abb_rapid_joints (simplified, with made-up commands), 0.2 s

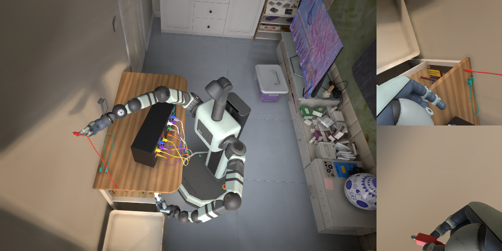R joints 137 7 49 37 33 -10 107, 753 -153 688, 85 35 40, 52 -37 -77, 1, tips 13 30 104, 13 49 105, 6 38 53, -8 36 47. L joints 100 49 40 87 -22 -34 54, 557 135 186, -1 -98 18, -49 16 85, 15, tips 12 -20 105, 13 -59 106, 6 -37 62, -8 -34 55. Torso joints 713. Base. Camera 742 564 1658, -35 -42 -83, -81 58 5
T_ROB_R: MoveAbsJ [137.4,6.5,49.1,37.1,33.5,-9.6,107.4], v10, fine, tool0;
T_ROB_R: g_MoveTo 1.3;
T_ROB_R: Set_thumb [12.5,29.6,104.0];
T_ROB_R: Set_index [13.3,48.8,105.3];
T_ROB_R: Set_middle [5.7,38.1,52.5];
T_ROB_R: Set_ring [-8.2,35.9,46.9];
T_ROB_L: MoveAbsJ [100.4,48.8,39.8,86.7,-21.6,-34.2,54.1], v10, fine, tool0;
T_ROB_L: g_MoveTo 15.3;
T_ROB_L: Set_thumb [12.1,-19.9,104.8];
T_ROB_L: Set_index [13.1,-58.9,105.8];
T_ROB_L: Set_middle [5.7,-36.7,62.1];
T_ROB_L: Set_ring [-8.5,-33.7,55.4];
Set_torso [712.8];
Set_base [0.0,0.0,0.0];

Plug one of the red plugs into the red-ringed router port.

T_ROB_R: MoveAbsJ [137.9,6.5,49.3,37.7,33.8,-9.2,107.6], v50, fine, tool0;
T_ROB_R: g_MoveTo 0.0;
T_ROB_R: Set_thumb [14.4,42.8,99.0];
T_ROB_R: Set_index [15.7,34.7,100.0];
T_ROB_R: Set_middle [5.7,38.1,52.4];
T_ROB_R: Set_ring [-8.2,35.9,46.8];
T_ROB_L: MoveAbsJ [100.6,49.2,39.7,87.1,-21.7,-34.2,53.8], v30, fine, tool0;
T_ROB_L: g_MoveTo 15.5;
T_ROB_L: Set_thumb [12.0,-20.0,104.8];
T_ROB_L: Set_middle [5.7,-36.8,62.7];
T_ROB_L: Set_ring [-8.5,-33.7,55.5];
Set_base [-7.3,13.5,-0.9];
